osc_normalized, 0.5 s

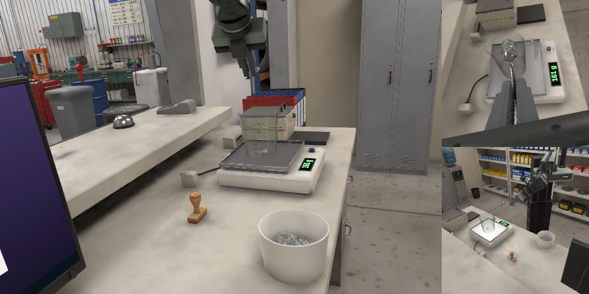R 576 -431 374, -44 -59 -68, -81 59 1, 6. Camera 939 320 450, -32 -90 -30, -93 36 -9

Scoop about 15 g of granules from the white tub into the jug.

[-0.239, -0.588, -0.079, 0.079, -0.073, -0.171, 1.00]
